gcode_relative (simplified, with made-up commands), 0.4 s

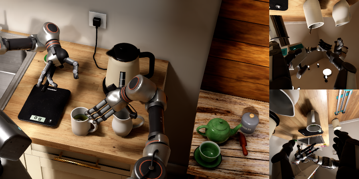R 542 214 196, -31 59 -74, -88 -47 0, 112, tips 0 -66 145, 23 64 147, 0 64 147, -23 64 146. L 500 408 193, -21 -94 -29, 90 -30 32, 70, tips 0 44 143, 23 -98 133, 0 -43 145, -23 -102 129. Base. Camera -96 -740 1447, 45 54 -71, 81 -58 7

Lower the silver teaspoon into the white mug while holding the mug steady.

M2
